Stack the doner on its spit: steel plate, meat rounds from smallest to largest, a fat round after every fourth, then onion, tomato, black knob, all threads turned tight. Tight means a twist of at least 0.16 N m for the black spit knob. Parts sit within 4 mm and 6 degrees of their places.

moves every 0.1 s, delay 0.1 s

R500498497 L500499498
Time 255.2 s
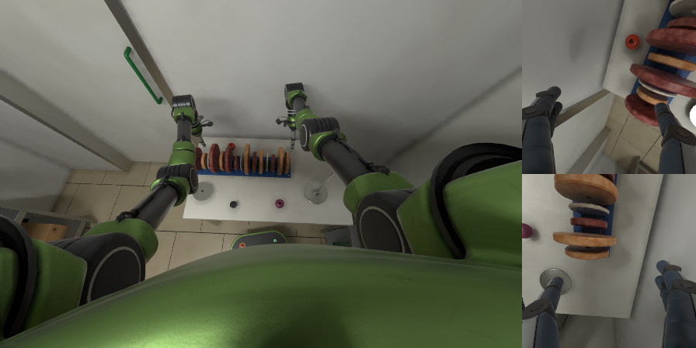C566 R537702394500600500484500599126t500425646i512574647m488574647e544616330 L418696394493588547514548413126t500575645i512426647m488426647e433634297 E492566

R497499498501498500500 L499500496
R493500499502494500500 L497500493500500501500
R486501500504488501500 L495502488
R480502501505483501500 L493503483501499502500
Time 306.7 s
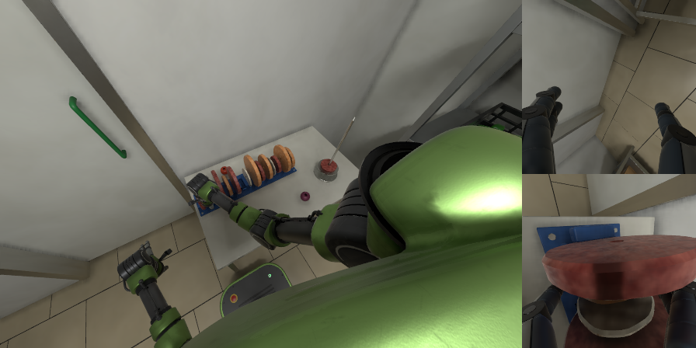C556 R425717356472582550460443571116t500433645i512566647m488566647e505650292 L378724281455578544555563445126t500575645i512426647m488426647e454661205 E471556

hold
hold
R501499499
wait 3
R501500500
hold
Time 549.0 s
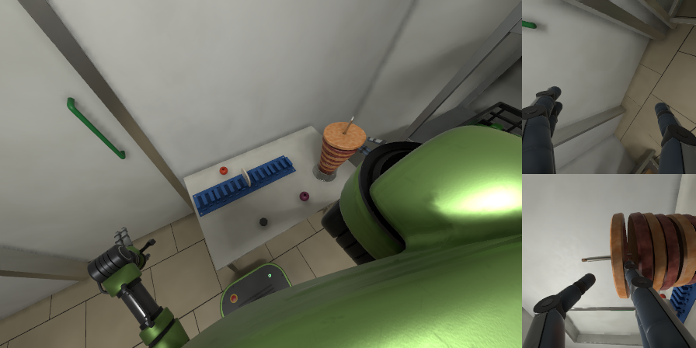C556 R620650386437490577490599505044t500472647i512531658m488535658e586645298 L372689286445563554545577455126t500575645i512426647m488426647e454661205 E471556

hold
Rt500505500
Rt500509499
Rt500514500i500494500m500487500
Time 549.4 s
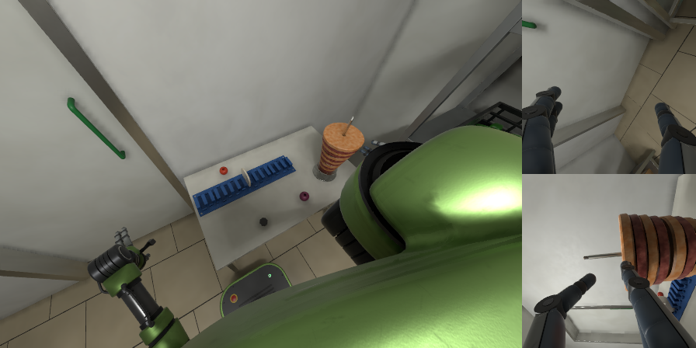C556 R621650384437490577491599505035t500478647i512525658m488534658e587644297 L372689286445563554545577455126t500575645i512426647m488426647e454661205 E471556

Rt500532499i500484498m500477498
Rt500548492
Rt500552484i500489498m500486498
Rm500493499
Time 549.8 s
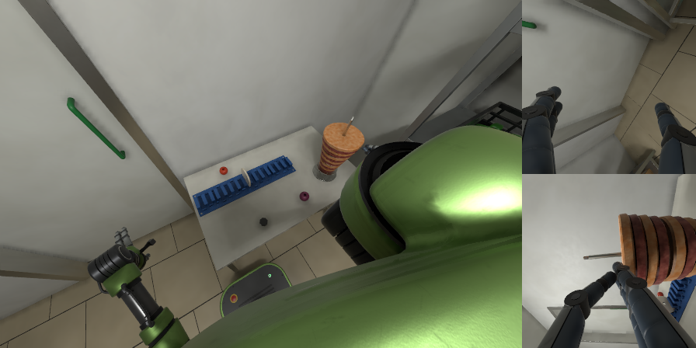C556 R621650384437490577491599505000t500513646i512517657m488517657e587644297 L372689286445563554545577455126t500575645i512426647m488426647e454661205 E471556

Rt500528482m500494499
Rt500518488i500491498m500492499
Rt500515489i500492499m500491499
Rt500516488i500493499m500492499
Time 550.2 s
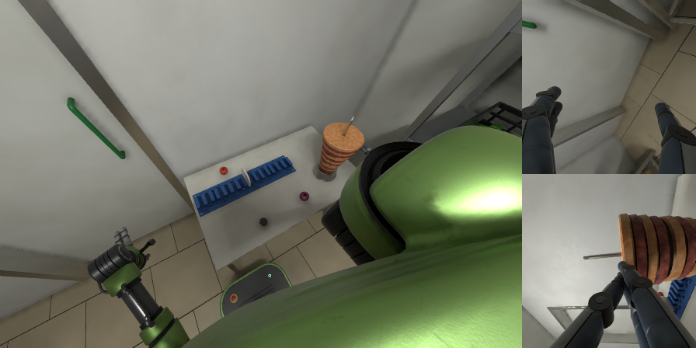C556 R621650384437490577491599505000t500520644i512522657m488523658e587644297 L372689286445563554545577455126t500575645i512426647m488426647e454661205 E471556

Rt500510493m500491499
Rt500484506i500491499m500490499
Rt500488505
Rt500491502
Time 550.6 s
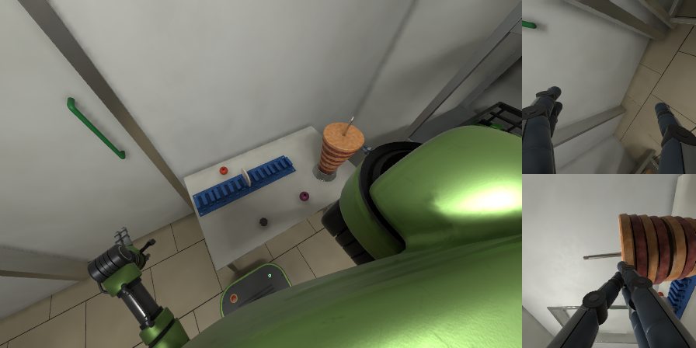C556 R621650384437490577491599505000t500511648i512517657m488518657e587644297 L372689286445563554545577455126t500575645i512426647m488426647e454661205 E471556

Rt500491502
Rt500491501m500497499
Rt500491501
Rt500491500
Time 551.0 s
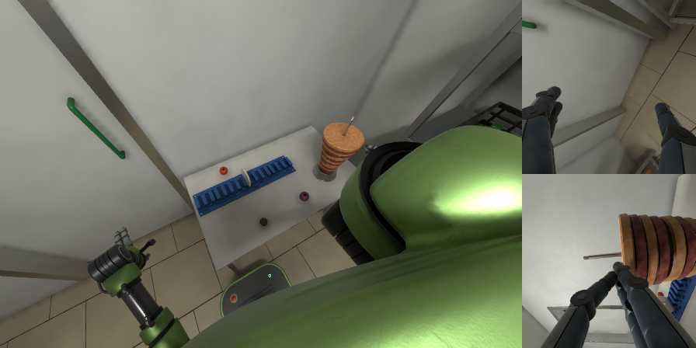C556 R621650384437490577491599505000t500503648i512514657m488512656e587644297 L372689286445563554545577455126t500575645i512426647m488426647e454661205 E471556

Rt500491500
Rt500491499
Rt500491499
Rt500491498
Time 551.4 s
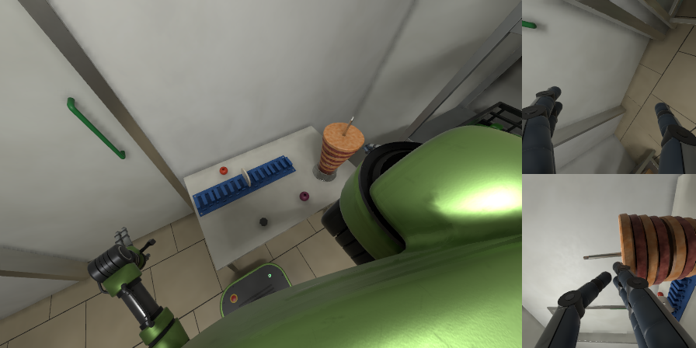C556 R621650384437490577491599505004t500493648i512514657m488513656e587644297 L372689286445563554545577455126t500575645i512426647m488426647e454661205 E471556

Rt500491498
Rt500490498
Rt500487499
R497499496500500499500t500485500
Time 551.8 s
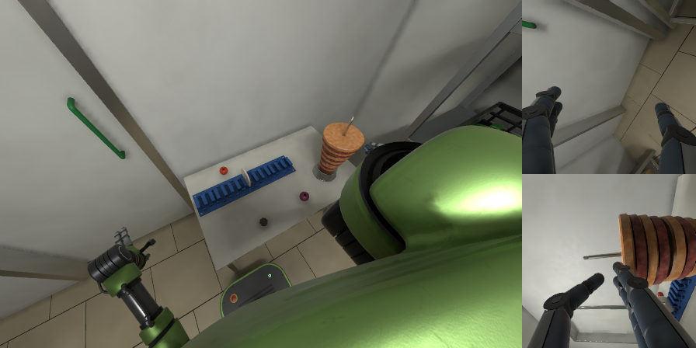C556 R621650384437490577491599505015t500481645i512514657m488513656e587644297 L372689286445563554545577455126t500575645i512426647m488426647e454661205 E471556

R491502488500499495500t500485500
R482505479499498491500
R469509470498496485500
R458510467496494481500
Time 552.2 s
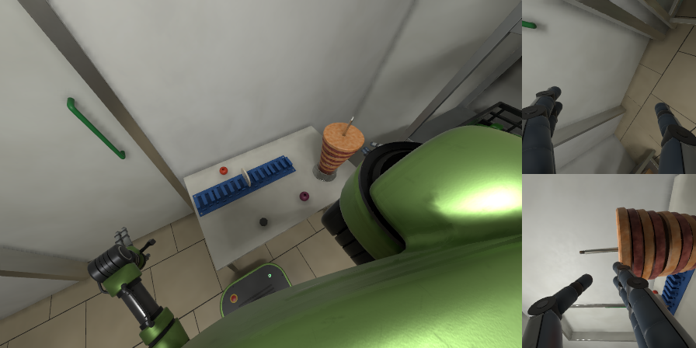C556 R617651379435496576499600504030t500467646i512514657m488513656e582648293 L372689286445563554545577455126t500575645i512426647m488426647e454661205 E471556

R449510470495493479500
R444509476494492478500
R441509485494491478500
R439508491493490479500
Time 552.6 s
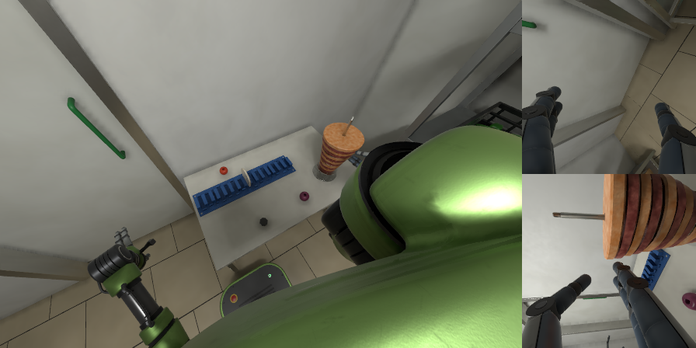C556 R599655371431518570524597499030t500466645i512514657m488513656e570656285 L372689286445563554545577455126t500575645i512426647m488426647e454661205 E471556

R438508497493489479500
R437507501493488479500
R437506504494488479500
R437506506494488479500
